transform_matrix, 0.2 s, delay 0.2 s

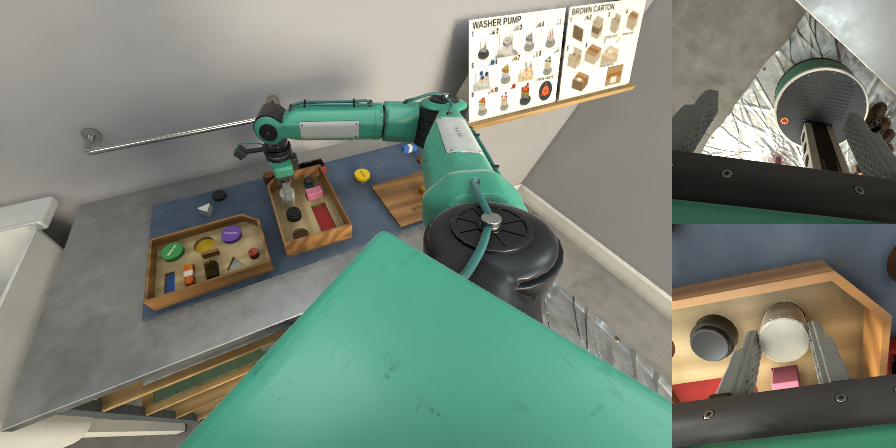R 558 -389 63, 0 0 -100, 87 -50 0, 41. L 447 307 345, 0 0 -100, 0 -100 0, 110. Base. Head -50 50. Camera 91 -69 566, 42 -48 -77, -76 -64 -1
right matrix: 0.497 0.868 0.000 0.558 0.868 -0.497 0.002 -0.389 0.002 -0.001 -1.000 0.063; gripper: 0.041
left matrix: 1.000 0.001 0.002 0.447 0.001 -1.000 0.002 0.307 0.002 -0.002 -1.000 0.345; gripper: 0.110
base: 0.000 0.000 0.000
head: -0.870 0.875

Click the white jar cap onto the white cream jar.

right matrix: 0.497 0.868 0.000 0.557 0.868 -0.497 0.002 -0.390 0.002 -0.001 -1.000 0.058; gripper: 0.030
left matrix: 1.000 0.001 0.002 0.447 0.001 -1.000 0.001 0.306 0.002 -0.001 -1.000 0.345
